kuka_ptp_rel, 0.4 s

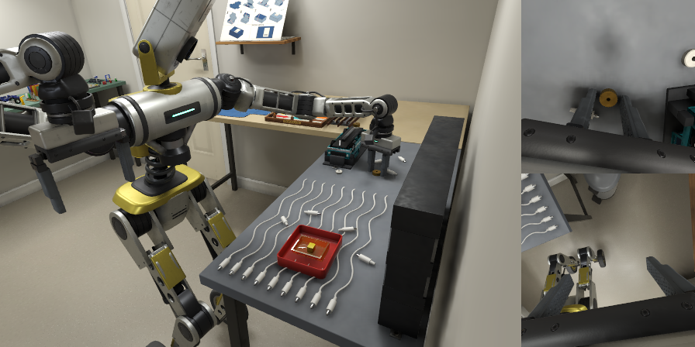R joints 3 113 25 118 -55 101 -143, 296 -338 258, 0 0 -100, 0 -100 0, 110. L joints 54 56 -42 76 -113 100 86, 485 433 16, 0 0 -100, -97 24 0, 36. Torso joints 339. Base. Camera 825 -531 510, -59 68 -45, 78 63 -7

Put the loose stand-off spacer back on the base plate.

L: PTP_REL {A1 -0.09, A2 0.01, A3 -0.04, A4 0.09, A5 0.00, A6 -0.03, A7 0.10}
L: GRIP(20.2)
